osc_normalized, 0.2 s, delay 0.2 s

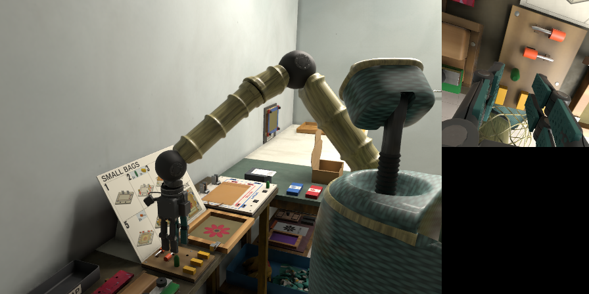R 533 232 77, 0 -1 -100, 31 -95 0, 41. Camera -182 784 595, 67 -70 -25, -72 -69 -1

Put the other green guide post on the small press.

[-0.003, -0.002, -0.097, 0.000, 0.000, 0.000, 0.49]
